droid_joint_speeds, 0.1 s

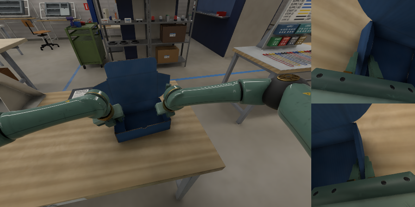R joints 95 34 -106 101 73 -72 -88, 579 -136 891, 50 6 -86, 14 -99 1, 9. L joints 86 33 -90 103 82 -87 -70, 547 101 905, 40 -11 -91, 14 -97 18, 28. Torso joints 304. Base. Head -11 42. Camera 161 -16 1346, 73 -13 -67, -18 -98 0

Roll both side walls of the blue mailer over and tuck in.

[0.00, -0.01, 0.00, -0.01, 0.01, 0.00, -0.01, 0.92, 0.15, -0.34, -0.25, -0.28, 0.30, -0.58, 0.24, 0.84, 0.000, 0.000, 0.000, 0.00, 0.00, 0.00]
